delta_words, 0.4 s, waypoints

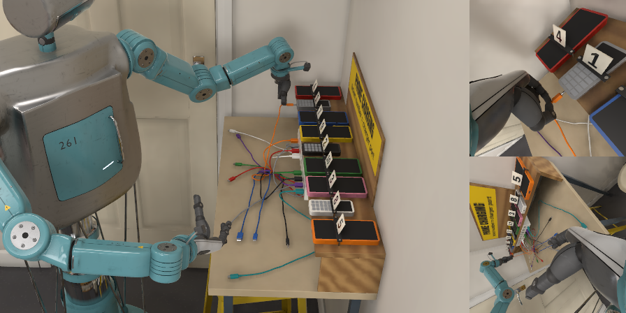R -50 871 1044, 8 -21 98, 58 80 12, 96, tips 15 -12 123, 21 106 124, 4 106 125. L 172 937 1694, 1 94 -33, -5 -33 -94, 0, tips 17 -38 107, 19 -52 109, 7 -45 64. Base. Camera 1072, 0 56 83, 100 0 0

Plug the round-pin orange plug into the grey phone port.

R right 0t500500500 L right 7 up 1 near 1t502488493i502510492m500500499 B500500500
